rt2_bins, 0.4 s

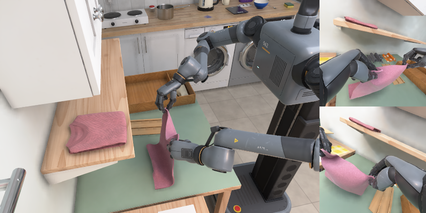R 559 -41 1040, 15 31 -94, 97 12 20, 0, tips 17 41 122, 25 59 124, 6 56 123, -14 42 56. L 554 156 1038, -2 -80 -60, -99 9 -9, 0, tips 17 -38 125, 24 -53 125, 6 -51 125, -14 -43 56. Base. Camera 686 715 1699, -10 -76 -64, -98 17 -5

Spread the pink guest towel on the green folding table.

0 94 125 95 125 110 129 255 128 128 128 128 128 128 128 128 128 128 128 128 96 124 95 139 115 125 255 128 128 128 128 128 128 128 128 128 128 128 128 128 128 128
